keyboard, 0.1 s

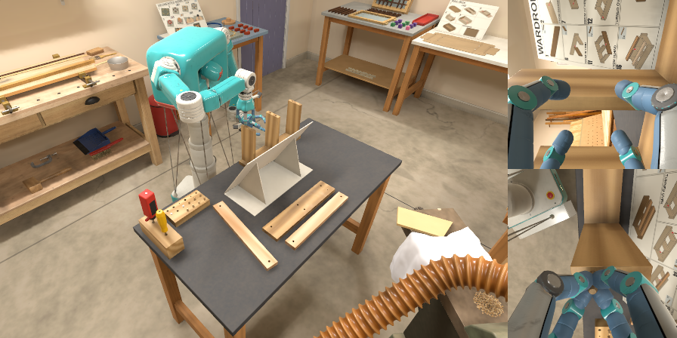R -33 788 1258, 0 100 2, 1 2 -100, 2, tips 0 -7 122, 8 0 122, 0 8 122, -8 0 122. L 46 921 1412, 74 -1 -67, -47 71 -53, 57, tips 0 35 123, 34 0 123, 0 -35 123, -35 0 123. Base. Camera 1033, 0 65 76, 100 -1 0

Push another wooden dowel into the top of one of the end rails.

R> f2 x2 L> x1
